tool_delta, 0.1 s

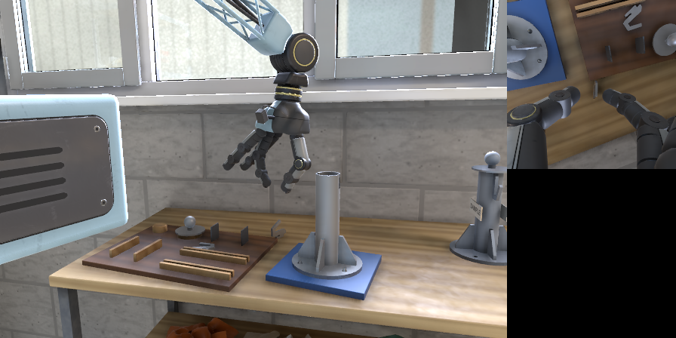R 48 186 877, -15 99 -4, -77 -9 63, 31, tips 0 -28 176, 30 124 157, 0 26 178, -30 122 159. Camera 340, 0 18 98, 100 2 0

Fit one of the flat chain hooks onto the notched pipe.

R457515532499506503501t500499500i500499501m500501500r500502498
